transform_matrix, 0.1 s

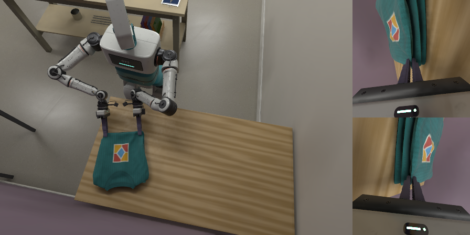R 533 -56 58, 80 29 -52, 49 18 85, 7. L 457 155 58, 80 29 -52, -49 -18 -85, 7. Base. Camera 817 515 1384, -37 -11 -92, -29 96 0
right matrix: -0.339 0.490 0.803 0.533 0.941 0.180 0.288 -0.056 -0.003 0.853 -0.522 0.058; gripper: 0.007
left matrix: 0.344 -0.492 0.799 0.457 -0.939 -0.182 0.293 0.155 0.001 -0.851 -0.525 0.058; gripper: 0.007
base: 0.000 0.000 0.000

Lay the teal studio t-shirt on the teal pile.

right matrix: -0.340 0.493 0.801 0.531 0.940 0.181 0.288 -0.057 -0.003 0.851 -0.526 0.056; gripper: 0.008
left matrix: 0.344 -0.498 0.796 0.454 -0.939 -0.184 0.290 0.154 0.001 -0.847 -0.531 0.056; gripper: 0.005
